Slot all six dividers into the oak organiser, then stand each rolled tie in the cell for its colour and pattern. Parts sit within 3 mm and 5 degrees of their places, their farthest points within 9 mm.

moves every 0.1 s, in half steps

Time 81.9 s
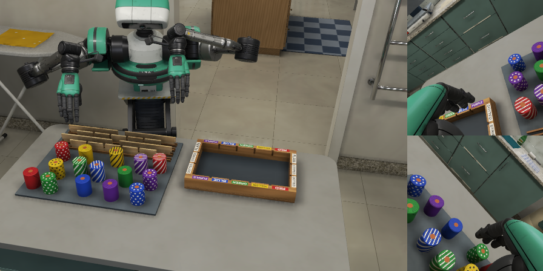C533 R387700593500600500509500400096t515488623i521606624m504606625r487607622l472604602e326697658 L474689611500600500490500599096t515512623i521394624m504394625r487393622l472396602e545669669

hold
B500502500
B500508499
B501516498
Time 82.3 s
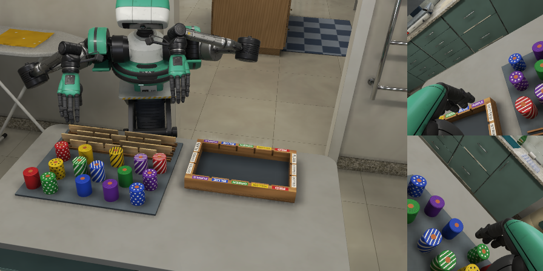C533 R388700593500600500509500400096t515488623i521606624m504606625r487607622l472604602e327697659 L475689611501600500490500600096t515512623i521394624m504394625r487393622l472396602e547669669

B501524497
R508498501 L508500501 B502532496
B502540495
B502546494
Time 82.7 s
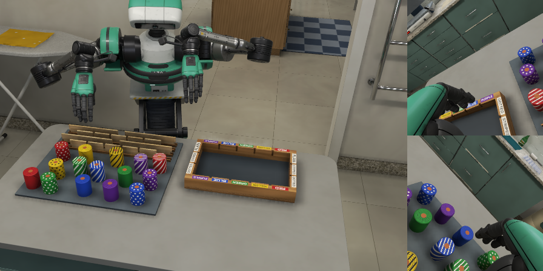C533 R399700594500600500508500400096t515488623i521606624m504606625r487607622l472604602e339698660 L487688611500600500491500600096t515512623i521394624m504394625r487393622l472396602e559669668

B502551494
B503557493
B503561492
B503565492
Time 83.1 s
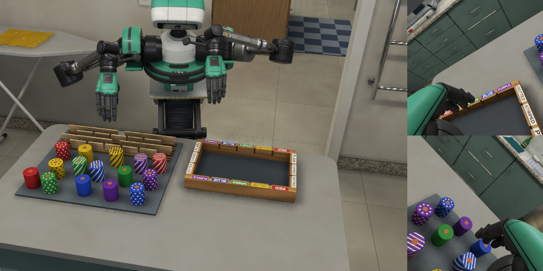C533 R423700596500600500506500400096t515488623i521606624m504606625r487607622l472604602e361698664 L511689612500600500494500600096t515512623i521394624m504394625r487393622l472396602e581669667

B504567492
B504569491
B504569491
B503568492
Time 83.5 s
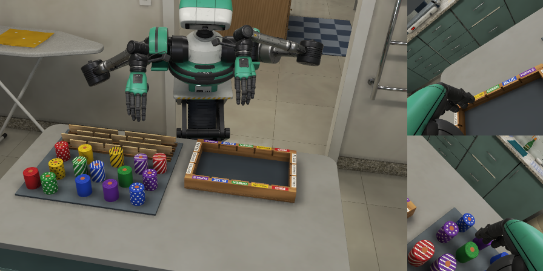C533 R449700598500600500503500400096t515488623i521606624m504606625r487607622l472604602e389698667 L537689611500600500496500600096t515512623i521394624m504394625r487393622l472396602e608669664

B503567492
B503565492
B503562492
B503557493
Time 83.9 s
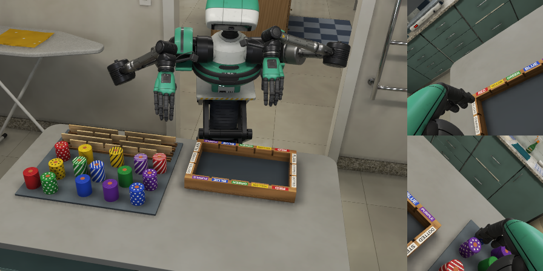C533 R473700599500600500501500400096t515488623i521606624m504606625r487607622l472604602e415698669 L562689610500600500498500600096t515512623i521394624m504394625r487393622l472396602e635669662

B503552493
B503546494
B502539495
B501532496
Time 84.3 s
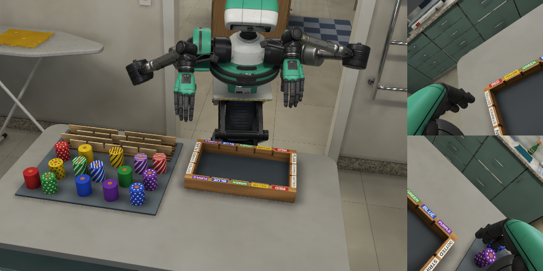C533 R488700599500600500499500400096t515488623i521606624m504606625r487607622l472604602e434698670 L577689608500600500500500600096t515512623i521394624m504394625r487393622l472396602e653669659

B501525497
B501517498
B500508499
hold
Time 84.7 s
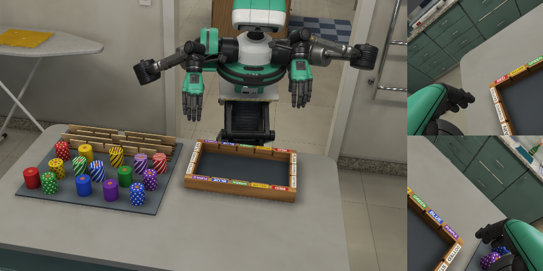C533 R496700599499600500499500400096t515488623i521606624m504606625r487607622l472604602e441698671 L585689608500600500501500600096t515512623i521394624m504394625r487393622l472396602e661669658

hold
hold
hold
hold
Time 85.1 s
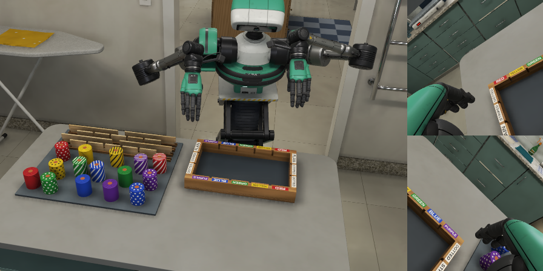C533 R495700599500600500499500400096t515488623i521606624m504606625r487607622l472604602e441698671 L584689608500600500501500600096t515512623i521394624m504394625r487393622l472396602e660669658

hold
hold
hold
hold
R504500501501500498500
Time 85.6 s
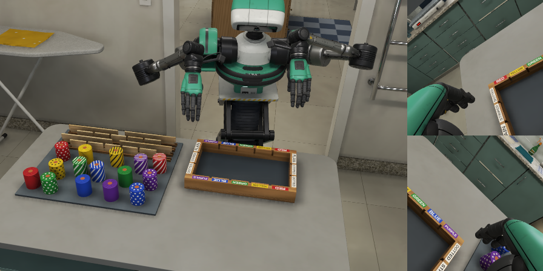C533 R495700599500600500499500400096t515488623i521606624m504606625r487607622l472604602e441698671 L584689608500600500501500600096t515512623i521394624m504394625r487393622l472396602e661669658

R509504503502498494500
R517508506506496489500e496498505
R520508509507494485500e496494507
R528508512508494482500e493496508
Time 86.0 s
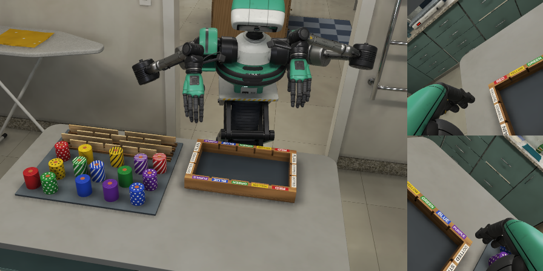C533 R498701600507600503501503400096t515488623i521606624m504606625r487607622l472604602e440697672 L584689608500600500501500600096t515512623i521394624m504394625r487393622l472396602e661669658

R533512515510494476500e492496512
R538512519513494473500e492496512
R543508523517496468500e492494512
R547506529521496463500e491496514
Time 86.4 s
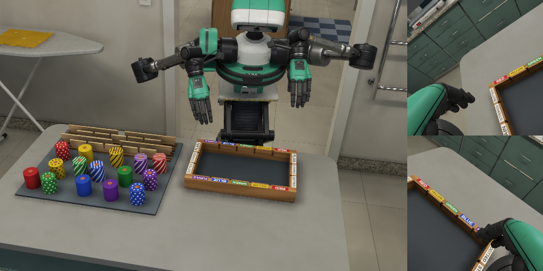C533 R505704604522597512506510401096t515488623i521606624m504606625r487607622l472604602e439696674 L584689608500600500501500600096t515512623i521394624m504394625r487393622l472396602e661669658

R549500531523498457500e490494518
R550492532526500454500e489494520
R552486533530502449500e489494520
R550476532534506444500e489492521
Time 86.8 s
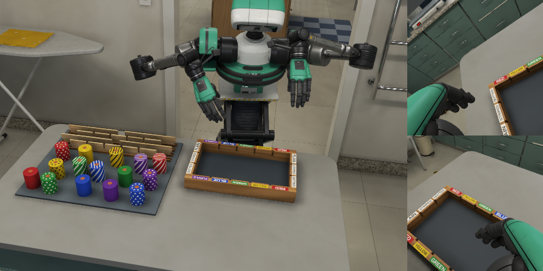C533 R519702612554578530514527405096t515488623i521606624m504606625r487607622l472604602e437695677 L584688608500600500501500600096t515512623i521394624m504394625r487393622l472396602e661669658

R545464530539510441500e485492526
R538450524543514436500e487492527
R532440513546520433500e489492526
R518432502550524433500e488492528
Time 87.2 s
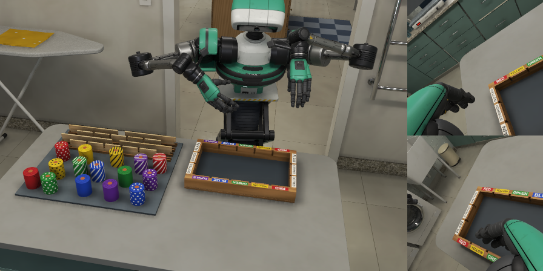C533 R528693617581542541521544413096t515488623i521606624m504606625r487607622l472604602e434693683 L584689608500600500501500600096t515512623i521394624m504394625r487393622l472396602e661669658

R504426489555528430500e488490530
R489424471560532428500e487488532
R469424454565534427500e490490528
R448432440567538428500e488492534
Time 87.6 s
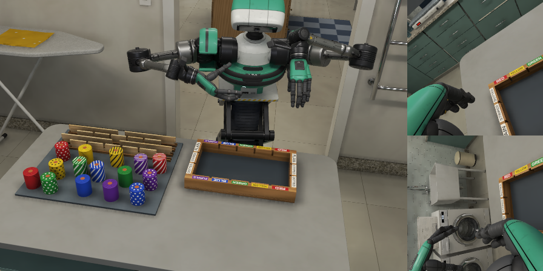C533 R527673611594473521534566433096t515488623i521606624m504606625r487607622l472604602e432691689 L584689608500600500501500600096t515512623i521394624m504394625r487393622l472396602e661669658

R427446429569540426500e491492533
R407464418572542425500e490492535
R390484414574544426500e492490535
R376510416576546426500e490488535
